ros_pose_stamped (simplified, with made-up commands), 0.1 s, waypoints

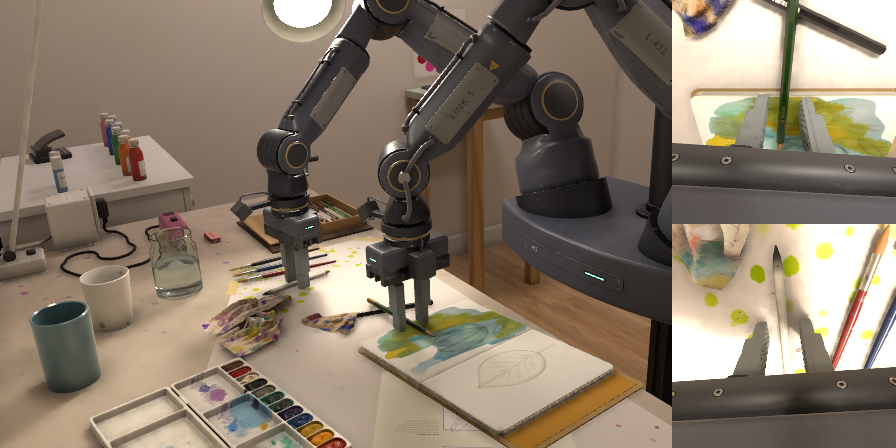R 542 -256 13, 0 0 -100, 20 -98 0, 28. L 462 -1 23, 0 0 -100, -100 -9 0, 27. Base. Camera 889 777 482, -36 -87 -33, -91 41 -8
right_pose: {position: {x: 0.5418, y: -0.2556, z: 0.0130}, orientation: {x: -0.995, y: -0.102, z: 0.001, w: 0.000}}
right_gripper: {position: 0.0284}
left_pose: {position: {x: 0.4619, y: -0.0015, z: 0.0233}, orientation: {x: 0.739, y: -0.674, z: 0.000, w: 0.002}}
left_gripper: {position: 0.0275}
base: {forward: 0.0000, left: 0.0000, turn_left: 0.000}

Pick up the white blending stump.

right_pose: {position: {x: 0.5422, y: -0.2550, z: 0.0136}, orientation: {x: -0.995, y: -0.097, z: -0.001, w: 0.003}}
right_gripper: {position: 0.0004}
left_pose: {position: {x: 0.4625, y: -0.0018, z: 0.0236}, orientation: {x: 0.742, y: -0.671, z: -0.002, w: 0.000}}
left_gripper: {position: 0.0003}
